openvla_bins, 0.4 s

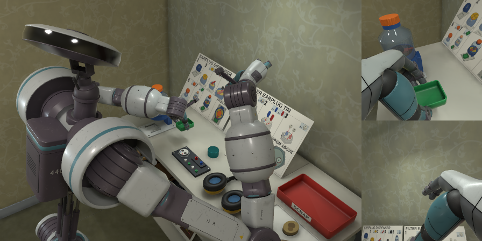R 231 -165 1328, -13 -3 99, 80 -59 9, 119, tips 21 -14 152, 30 130 154, 6 130 155. L 9 14 1823, 34 62 71, 55 48 -68, 50, tips 21 -22 153, 33 -93 155, 9 -93 154. Camera 1193, 0 -82 -58

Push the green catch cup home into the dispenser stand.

128 128 128 128 128 128 255 128 128 128 128 128 128 128 128 128 56 111 116 128 128 128 76 128 128 128 128 128 128 128 128 128
